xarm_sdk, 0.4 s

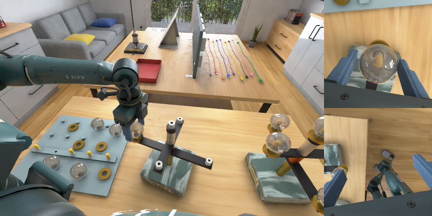R 330 -441 371, -1 -1 -100, -78 -62 1, 110. L 364 278 177, -1 0 -100, 100 4 -1, 66. Base. Head 28 42. Camera 103 39 583, 66 35 -67, 47 -88 0
right.set_servo_cartesian([330.1, -440.8, 370.6, 179.2, 0.1, -51.7])
right.set_gripper_position(850)
left.set_servo_cartesian([364.3, 278.3, 177.1, -179.5, 0.0, 92.5])
left.set_gripper_position(506)
base.move(0.0, 0.0, 0.0)
head.move(27.9, 42.1)

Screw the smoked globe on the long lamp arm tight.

right.set_servo_cartesian([330.0, -440.6, 370.8, 179.2, 0.1, -51.7])
left.set_servo_cartesian([364.3, 278.3, 177.6, -179.6, 0.2, 87.1])
left.set_gripper_position(414)
base.move(0.1, -0.1, 0.0)
